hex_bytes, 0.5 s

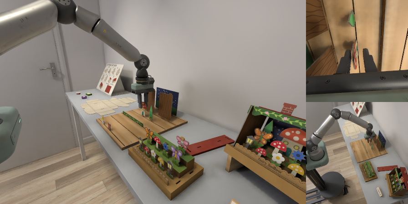R -55 248 719, 0 100 0, -80 0 -60, 25. Base. Camera 315, 0 30 95, 100 1 0

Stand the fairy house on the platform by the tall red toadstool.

7AE80380C800800800FFF800800800
